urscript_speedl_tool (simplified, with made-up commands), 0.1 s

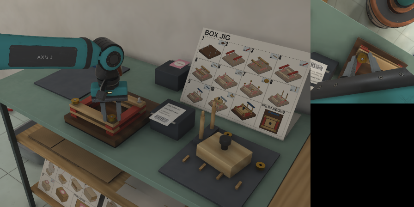R -147 636 912, 0 100 0, -100 0 -8, 34. Base. Camera 730, 0 54 84, 100 1 0

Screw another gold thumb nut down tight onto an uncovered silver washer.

speedl(in_tool([0.000, 0.000, 0.000, -0.02, -0.01, 0.04]), a=5)
rq_move(254)
set_base([0.000, 0.000, 0.00])
